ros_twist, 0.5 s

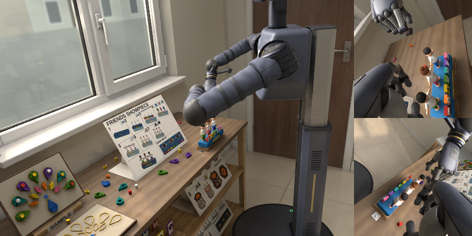R 349 -266 919, 0 0 -100, 13 99 0, 20, tips 17 23 107, 17 71 108, 6 43 74, -10 40 66, -21 39 59. L 397 -93 884, 2 -3 -100, -17 98 -3, 20, tips 17 -23 106, 17 -71 108, 6 -43 74, -10 -41 64, -22 -39 58. Base. Camera 210 1237 1443, 21 -91 -36, -98 -19 -10

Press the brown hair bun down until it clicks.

right_twist: {linear: {x: 0.000, y: 0.000, z: 0.000}, angular: {x: 0.00, y: 0.00, z: 0.00}}
right_gripper: {position: 0.020}
right_thumb: {thumb_x: 0.000, thumb_y: 0.000, thumb_z: 0.000}
right_index: {index_x: 0.000, index_y: 0.000, index_z: 0.000}
right_middle: {middle_x: 0.000, middle_y: 0.000, middle_z: 0.000}
right_ring: {ring_x: 0.000, ring_y: 0.000, ring_z: 0.000}
right_little: {little_x: 0.000, little_y: 0.000, little_z: 0.000}
left_twist: {linear: {x: -0.025, y: -0.050, z: 0.030}, angular: {x: 0.03, y: 0.04, z: 1.18}}
left_gripper: {position: 0.020}
left_thumb: {thumb_x: 0.000, thumb_y: 0.000, thumb_z: 0.000}
left_index: {index_x: 0.000, index_y: 0.000, index_z: 0.000}
left_middle: {middle_x: 0.000, middle_y: 0.000, middle_z: 0.000}
left_ring: {ring_x: 0.000, ring_y: 0.002, ring_z: 0.004}
left_little: {little_x: 0.002, little_y: 0.001, little_z: 0.003}
cmd_vel: {linear: {x: 0.000, y: 0.000}, angular: {z: 0.000}}
